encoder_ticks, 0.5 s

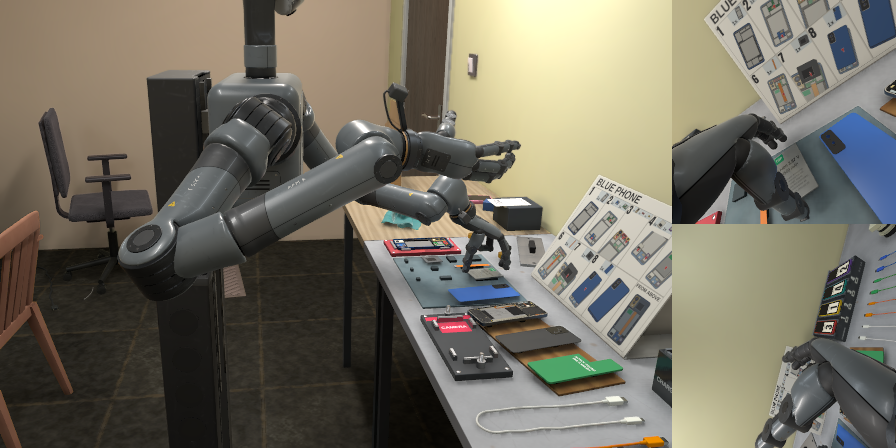R joints -36 50 43 143 -98 31 -72, 433 -252 432, 61 77 17, 75 -51 -42, 96, tips 17 -13 122, 29 106 123, 6 107 125, -18 107 121. L joints 24 36 -48 105 7 -77 71, 577 140 40, 1 0 -100, -97 -23 -1, 86, tips 17 5 124, 28 -98 124, 6 -98 125, -13 -40 67. Torso joints 729. Base. Camera 161 -1278 610, 3 95 -31, 100 -3 1
1638,2614,2537,3674,929,2406,1232,96,17,-13,122,29,106,123,6,107,125,-18,107,121,2322,2463,1501,3239,2125,1169,2853,86,17,5,124,28,-98,124,6,-98,125,-13,-40,67,729,0,0,2048

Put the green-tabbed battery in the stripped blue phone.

1637,2614,2536,3675,930,2405,1231,96,17,-13,122,29,106,124,6,107,125,-18,107,121,2326,2450,1494,3224,2108,1165,2867,86,17,5,123,28,-98,124,6,-98,125,-13,-40,67,729,0,0,2048
